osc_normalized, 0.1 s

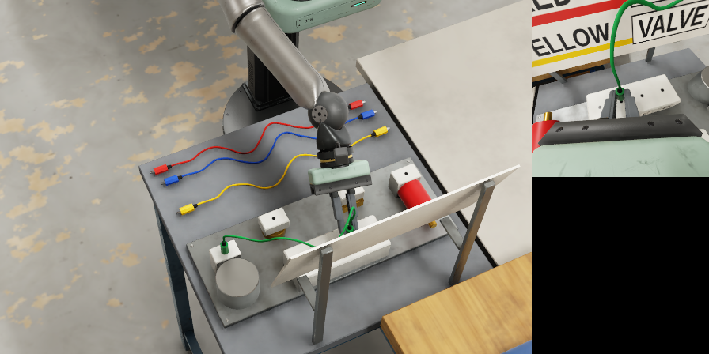R 782 -244 104, 77 -14 -62, -18 -98 0, 14. Camera 1526 -732 1566, -52 22 -83, 40 92 0

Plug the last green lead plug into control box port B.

[-0.002, 0.002, -0.014, 0.000, 0.000, 0.000, 1.00]
